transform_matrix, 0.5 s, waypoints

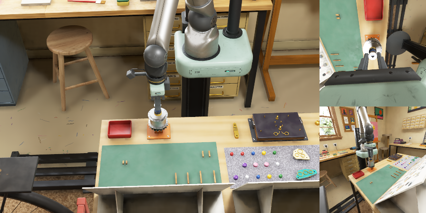R 420 -192 152, 0 0 -100, -100 -5 0, 25. Base. Camera 1534 -172 1266, -70 -1 -71, 2 100 -3
matrix: 0.054 -0.999 -0.005 0.420 -0.999 -0.054 -0.003 -0.192 0.002 0.005 -1.000 0.152; gripper: 0.025
base: 0.000 0.000 0.000

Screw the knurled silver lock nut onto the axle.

matrix: 0.053 -0.999 -0.005 0.420 -0.999 -0.053 -0.003 -0.192 0.002 0.005 -1.000 0.142; gripper: 0.019
